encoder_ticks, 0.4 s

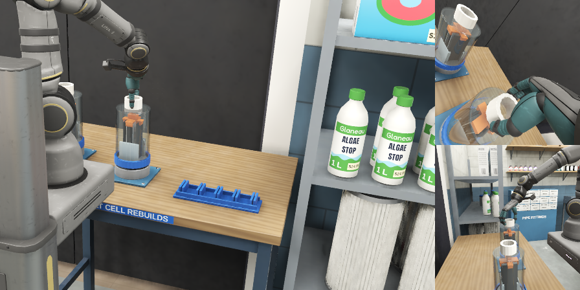R joints 58 -10 36 131 51 38 -76, 413 -44 238, -1 0 -100, 95 33 -1, 43, tips 13 11 105, 18 67 105, 4 68 105. Torso joints 583. Base. Camera -862 -577 657, 91 19 -37, 24 -97 8
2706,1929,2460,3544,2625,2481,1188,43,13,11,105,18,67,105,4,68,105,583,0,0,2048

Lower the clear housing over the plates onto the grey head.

2984,1555,2824,3578,2556,2434,2008,29,15,42,96,17,47,101,3,55,102,584,0,0,2048
